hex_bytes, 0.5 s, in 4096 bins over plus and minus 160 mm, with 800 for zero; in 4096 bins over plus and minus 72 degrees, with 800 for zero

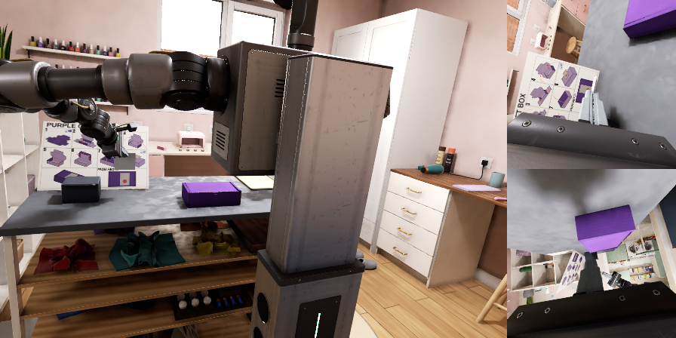R -8 305 1303, -81 50 -31, 38 4 -93, 0. L -457 240 1093, 8 59 81, 23 78 -59, 0. Base. Camera 1238, 2 23 97, 100 -9 0

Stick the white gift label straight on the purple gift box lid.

800800800800800800FFFD54843A1E79B7F97D5FFB800800800
